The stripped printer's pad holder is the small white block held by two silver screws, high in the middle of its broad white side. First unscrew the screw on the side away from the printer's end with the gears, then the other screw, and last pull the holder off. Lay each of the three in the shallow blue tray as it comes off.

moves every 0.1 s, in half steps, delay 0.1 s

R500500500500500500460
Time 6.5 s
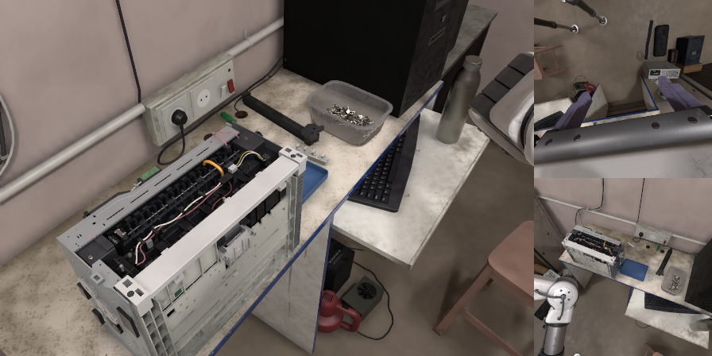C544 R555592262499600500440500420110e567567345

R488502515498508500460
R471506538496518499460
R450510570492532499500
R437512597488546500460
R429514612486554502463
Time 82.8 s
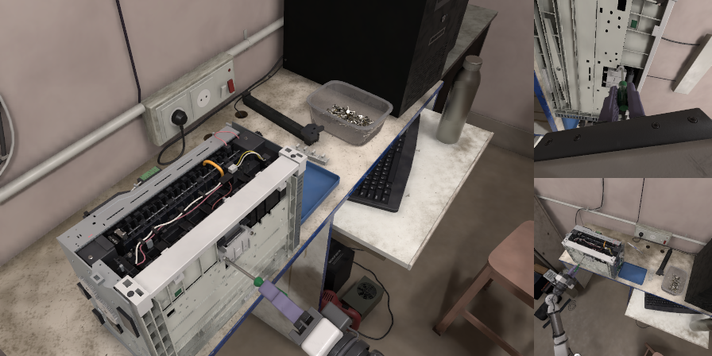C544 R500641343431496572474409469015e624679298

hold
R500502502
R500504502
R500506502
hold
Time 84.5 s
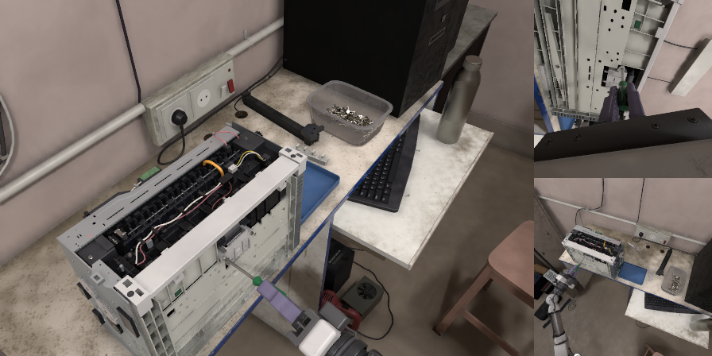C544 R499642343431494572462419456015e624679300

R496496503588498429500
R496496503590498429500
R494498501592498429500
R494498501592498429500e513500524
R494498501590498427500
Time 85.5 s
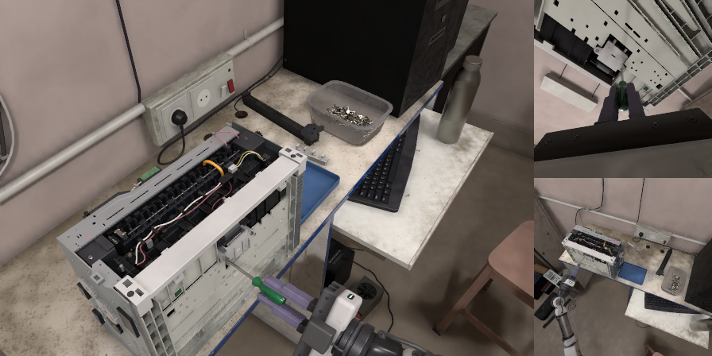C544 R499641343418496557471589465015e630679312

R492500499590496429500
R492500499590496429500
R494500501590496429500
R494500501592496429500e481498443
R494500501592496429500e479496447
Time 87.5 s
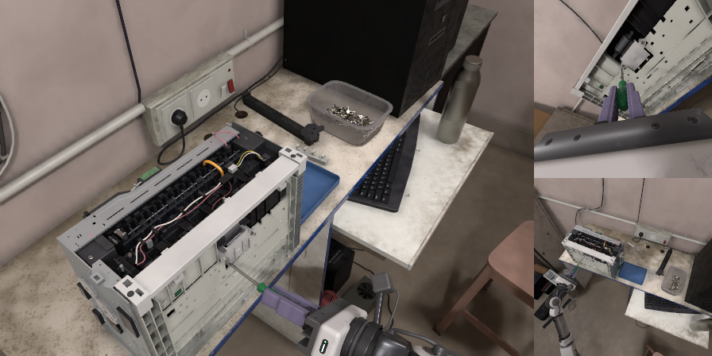C544 R501641340418507557540578548015e629679312

R504498499405500576500
R504498501405500574500
R502498498407500574500e511500506
R502500498410502573500
R504500499410502573500
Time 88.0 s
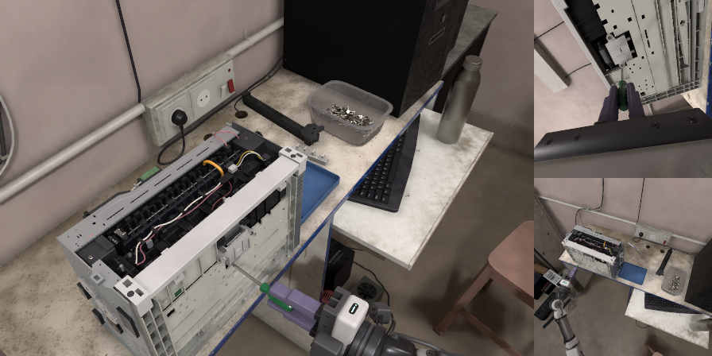C544 R502641340417495556475592470015e633679315

R504498499407502574500
R504500499405502576500
R504500499405500578500
R504500499405500578500
R504500499405500578500
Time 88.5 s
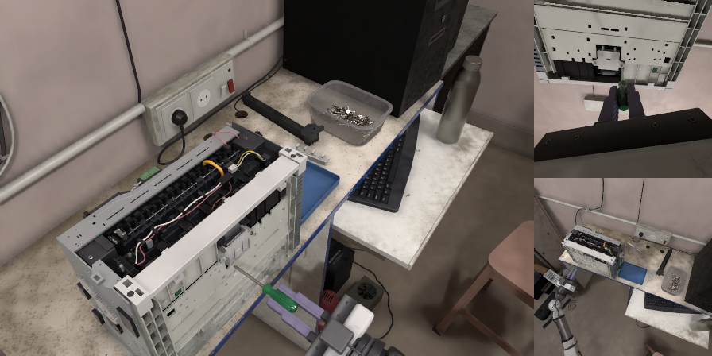C544 R503641340424488563436509424015e632679312

R504500499405502576500
R502500500405502576500
R498502502405500576500
R496502501405500578500
R496502501407500574500
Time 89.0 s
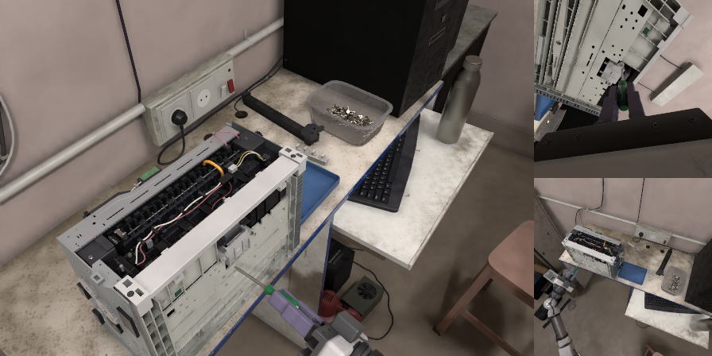C544 R503642340431494572466415460015e627679304

R498502500437500552500
R500500500473500523500
R500500502
hold
hold
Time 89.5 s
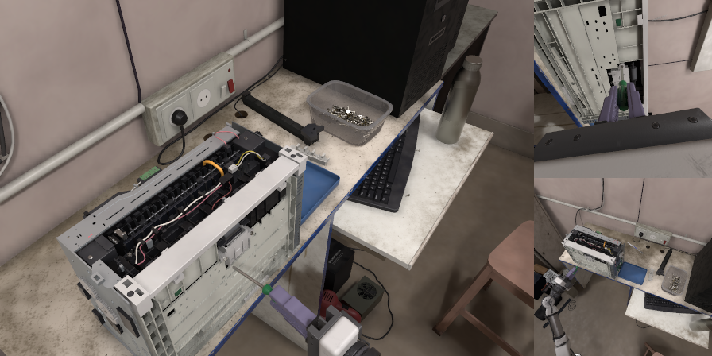C544 R503642340431499573496400495015e626679302

R495500505503502496500
R489498511507504495500
R486498512507502495500
R489498509
R493500505
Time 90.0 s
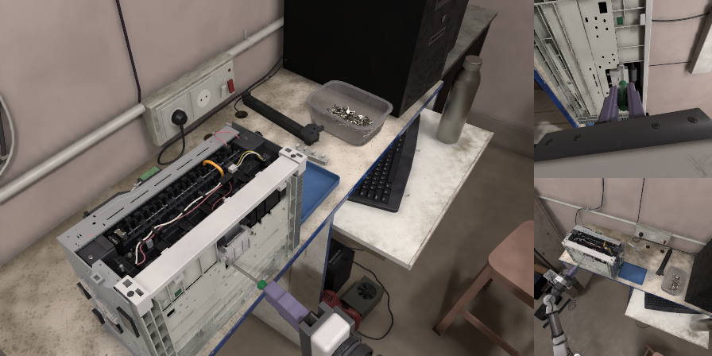C544 R501642342432499574492401491015e623679297

hold
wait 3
R502500502
hold
hold
hold
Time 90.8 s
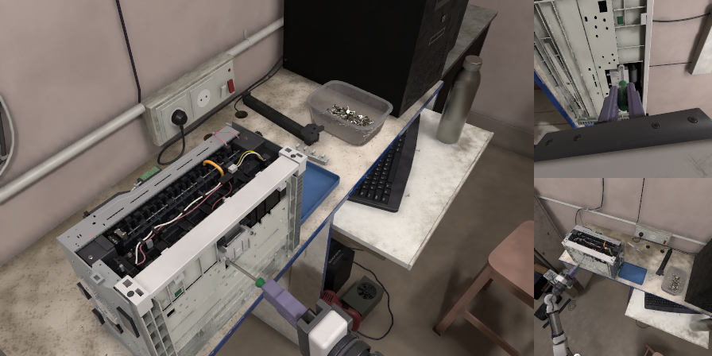C544 R500642343432499574492401491015e623679297

R496500501
R494500501e494500499
R496500501
hold
R500500502
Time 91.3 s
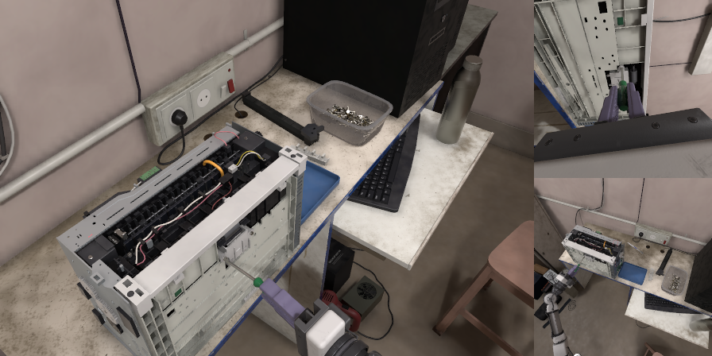C544 R500642343432499574492401491015e622679297

R501500504
hold
R503500504
R503502504
R501502504
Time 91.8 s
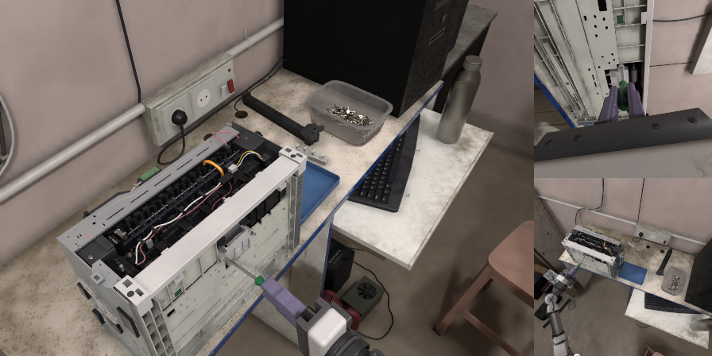C544 R500642344432499574492401491015e623679298

R498500502
R496500501
hold
R496500503
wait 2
R499500496
R505500491
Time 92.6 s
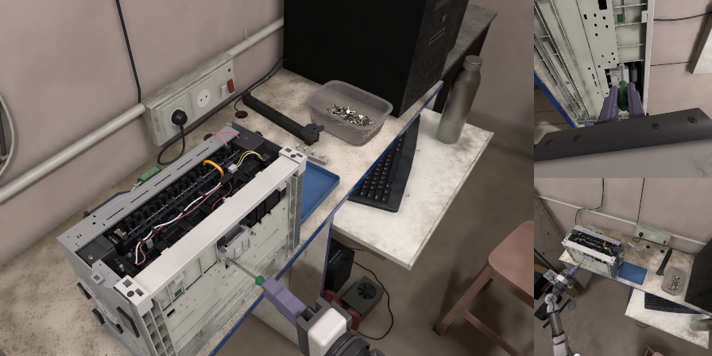C544 R500642344433499574492401491015e623679298

R514500486
R520498483
R514500488
R505500495
hold
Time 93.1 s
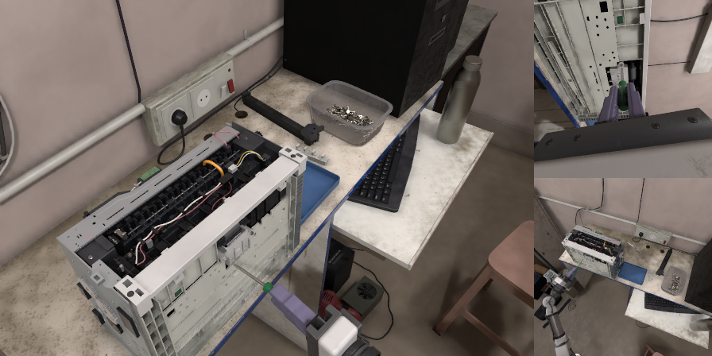C544 R503642340432499574492401491015e626679302

hold
R493500505500500502500
R485500510498500502500
R485500510498500502500
R489498509
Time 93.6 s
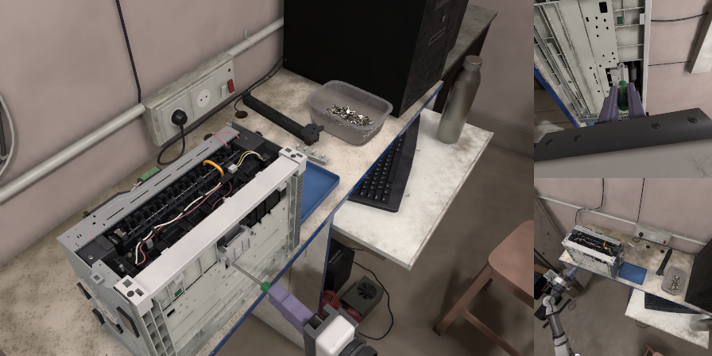C544 R501642341432499574493401492015e623679299

hold
R498500502
hold
hold
R497500504
R493500505
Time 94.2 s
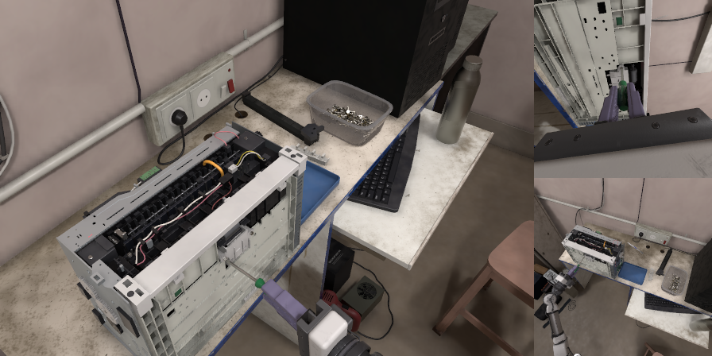C544 R500642342432499574493401492015e623679297

hold
hold
R499502504
hold
R501502506
